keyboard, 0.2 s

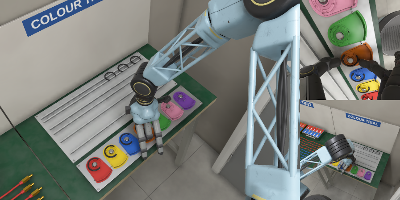R 20 941 542, -3 100 -2, 34 -1 -94, 47, tips 0 -36 158, 30 124 157, 0 34 160, -30 124 157. Camera 951, 5 81 58, 100 -6 0

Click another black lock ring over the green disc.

> r7 index 0 1 0
